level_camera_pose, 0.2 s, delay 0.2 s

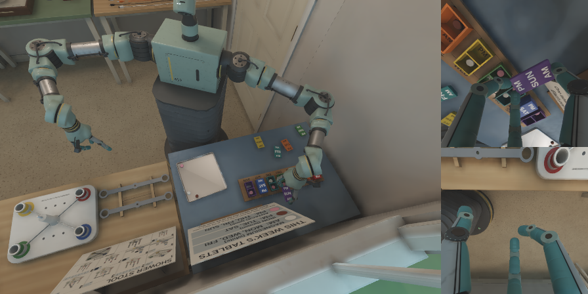R -532 859 444, 0 100 0, -98 0 21, 62, tips 0 -85 146, 13 8 147, -14 8 147. L 367 884 276, -2 100 -2, 16 -2 -99, 54, tips 0 75 147, 14 -6 146, -14 -6 146. Base. Camera 959, 7 88 47, 100 -7 0
R367715361500600500402500521062t500500500i500500500m500500500 L592721319498600498516498401054t500500500i500500500m500500500 B500500500

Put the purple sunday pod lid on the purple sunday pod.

R367715361500600500402500521061t500501500 L581721324495600496431494428039t500479504i499512496m500512497
